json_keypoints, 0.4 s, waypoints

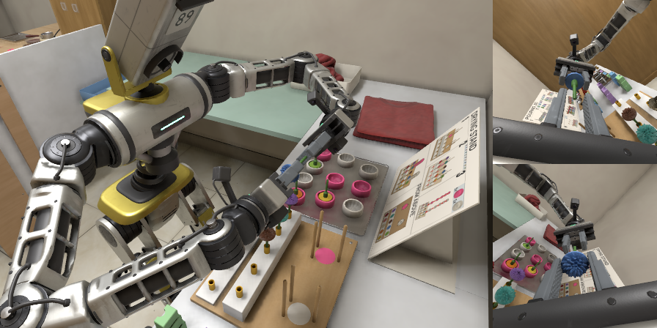R 421 11 1095, 0 100 -1, 57 0 82, 39. L 421 86 1095, 1 -100 -1, -56 0 -83, 26. Base. Camera 655 -426 1489, -49 63 -60, 81 59 -4
{"right": {"points": [420.7, -109.3, 1096.2, 404.2, 10.5, 1071.2, 437.6, 10.8, 1119.7]}, "left": {"points": [419.9, 205.5, 1095.5, 407.5, 85.6, 1075.6, 433.6, 85.5, 1113.9]}, "base": [0.0, 0.0, 0.000]}

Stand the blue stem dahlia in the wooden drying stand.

{"right": {"points": [412.7, -124.7, 1136.5, 397.7, -24.4, 1067.1, 427.7, -6.4, 1106.8]}, "left": {"points": [398.6, 236.9, 1105.2, 385.5, 132.5, 1043.1, 411.5, 118.3, 1078.6]}}
